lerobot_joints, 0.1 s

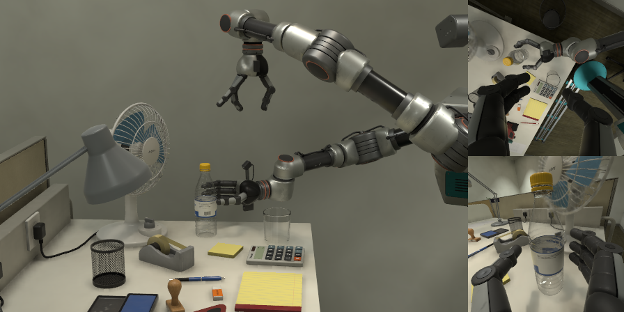R joints 68 2 -81 65 142 9 15, 753 210 112, 60 80 0, 80 -60 0, 80, tips 0 -50 145, 23 47 146, 0 47 146, -23 47 147. L joints 127 11 -127 44 -47 99 -118, 657 145 384, 1 2 -100, -78 -62 -2, 53, tips 0 36 145, 23 -34 147, 0 -34 147, -23 -101 131. Torso joints 569. Base. Camera -126 1886 670, 42 -88 -22, -90 -43 -1
{"right_j1.pos": 67.9, "right_j2.pos": 1.9, "right_j3.pos": -81.1, "right_j4.pos": 65.0, "right_j5.pos": 141.8, "right_j6.pos": 9.1, "right_j7.pos": 15.1, "right_grip.pos": 63, "right_thumb_x.pos": 0.0, "right_thumb_y.pos": -50.5, "right_thumb_z.pos": 144.6, "right_index_x.pos": 23.0, "right_index_y.pos": 46.7, "right_index_z.pos": 146.5, "right_middle_x.pos": 0.0, "right_middle_y.pos": 46.7, "right_middle_z.pos": 146.5, "right_ring_x.pos": -23.0, "right_ring_y.pos": 46.9, "right_ring_z.pos": 146.5, "left_j1.pos": 126.9, "left_j2.pos": 11.5, "left_j3.pos": -126.7, "left_j4.pos": 43.9, "left_j5.pos": -47.4, "left_j6.pos": 99.2, "left_j7.pos": -117.5, "left_grip.pos": 42, "left_thumb_x.pos": 0.0, "left_thumb_y.pos": 36.2, "left_thumb_z.pos": 145.0, "left_index_x.pos": 23.0, "left_index_y.pos": -34.1, "left_index_z.pos": 146.7, "left_middle_x.pos": 0.0, "left_middle_y.pos": -34.1, "left_middle_z.pos": 146.7, "left_ring_x.pos": -23.0, "left_ring_y.pos": -100.9, "left_ring_z.pos": 130.7, "t1.pos": 569.0, "forward.pos": 0.0, "left.pos": 0.0, "turn_left.pos": 0.0}

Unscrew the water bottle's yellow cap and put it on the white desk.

{"right_j1.pos": 66.8, "right_j2.pos": -0.8, "right_j3.pos": -78.9, "right_j4.pos": 60.7, "right_j5.pos": 138.9, "right_j6.pos": 7.2, "right_j7.pos": 15.6, "right_grip.pos": 61, "right_thumb_x.pos": 0.0, "right_thumb_y.pos": -49.9, "right_thumb_z.pos": 144.6, "right_index_x.pos": 23.0, "right_index_y.pos": 45.9, "right_index_z.pos": 146.5, "right_middle_x.pos": 0.0, "right_middle_y.pos": 45.9, "right_middle_z.pos": 146.5, "right_ring_x.pos": -23.0, "right_ring_y.pos": 46.1, "right_ring_z.pos": 146.5, "left_j1.pos": 126.9, "left_j2.pos": 11.5, "left_j3.pos": -126.7, "left_j4.pos": 43.9, "left_j5.pos": -47.4, "left_j6.pos": 99.2, "left_j7.pos": -117.5, "left_grip.pos": 41, "left_thumb_x.pos": 0.0, "left_thumb_y.pos": 36.2, "left_thumb_z.pos": 145.1, "left_index_x.pos": 23.0, "left_index_y.pos": -34.3, "left_index_z.pos": 146.4, "left_middle_x.pos": 0.0, "left_middle_y.pos": -34.3, "left_middle_z.pos": 146.4, "left_ring_x.pos": -23.0, "left_ring_y.pos": -103.2, "left_ring_z.pos": 128.5, "t1.pos": 569.1, "forward.pos": -0.1, "left.pos": 0.2, "turn_left.pos": 0.0}
